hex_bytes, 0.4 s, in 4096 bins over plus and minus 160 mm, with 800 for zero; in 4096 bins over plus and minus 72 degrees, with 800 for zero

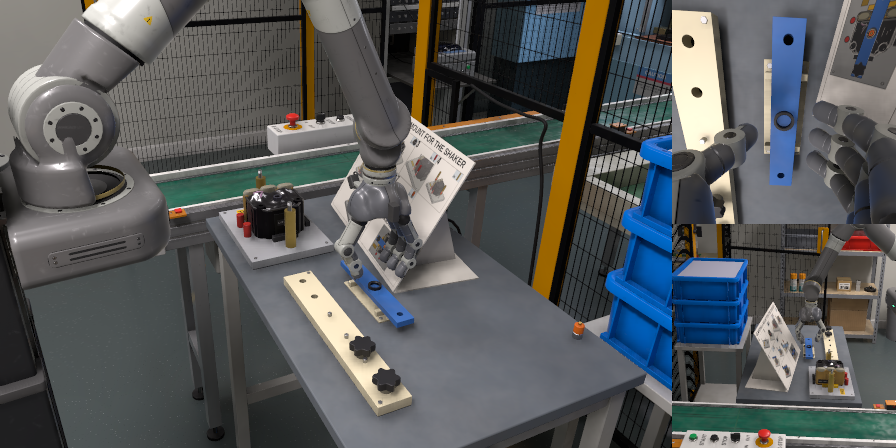R 81 608 1000, 0 100 0, 91 0 42, 53, tips 0 -40 176, 30 37 178, 0 37 178, -30 37 178. Camera 1489, 0 46 89, 100 -1 0

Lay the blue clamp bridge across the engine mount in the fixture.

7EF8119E0800800800C2A80085E8088007AC8068007B28068007AB806
